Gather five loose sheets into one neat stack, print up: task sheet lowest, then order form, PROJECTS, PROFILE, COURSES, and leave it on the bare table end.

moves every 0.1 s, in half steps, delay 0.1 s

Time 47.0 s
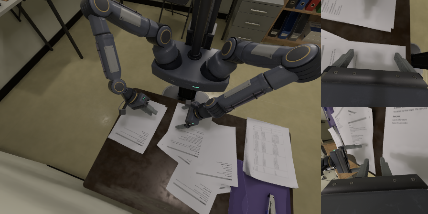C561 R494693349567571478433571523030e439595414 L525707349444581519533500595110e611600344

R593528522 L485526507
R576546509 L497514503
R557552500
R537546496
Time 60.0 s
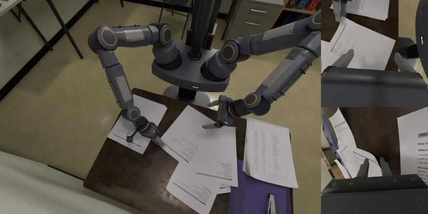C561 R501709312558571461441570540030e444614388 L554681339444581519533500594110e632586370

R503498501500500500470
hold
hold
hold
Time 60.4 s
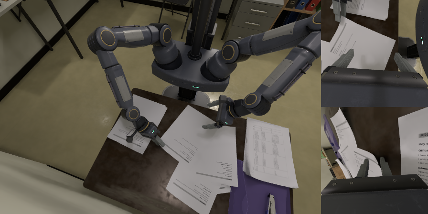C561 R501709312558571460441571539026e444614388 L554681339444581519533500594110e632586370

hold
hold
hold
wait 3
R497472505
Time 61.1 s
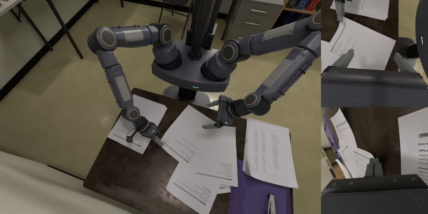C561 R501709312558571460441571539002e444614388 L554681339444581519533500594110e632586370

R492444507
R483418514
R475406519500498500500
R464400526500494500500
